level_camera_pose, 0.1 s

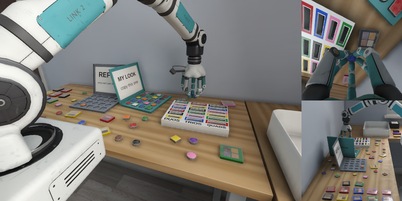R 191 275 719, 0 100 0, 79 0 61, 24, tips 0 -20 146, 19 -6 146, 12 16 146, -12 16 146, -19 -6 146. Base. Camera 333, -2 38 92, 100 4 0
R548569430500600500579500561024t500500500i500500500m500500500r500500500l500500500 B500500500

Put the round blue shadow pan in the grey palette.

R533568428500600500576500565009t500504498i495502497m496495497r504494497l506501497
